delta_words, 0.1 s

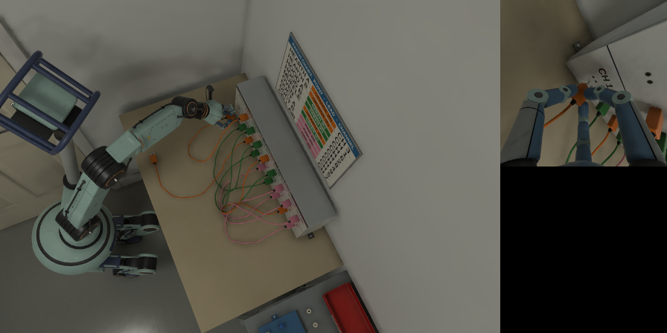R 30 1399 751, 64 71 29, 68 -35 -64, 18, tips 0 -19 145, 8 4 142, -20 11 147. Base. Camera 1478, 8 93 35, 100 -8 0

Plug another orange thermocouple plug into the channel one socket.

R right 0 close 12t501505498i503502501m506493496 B500500500
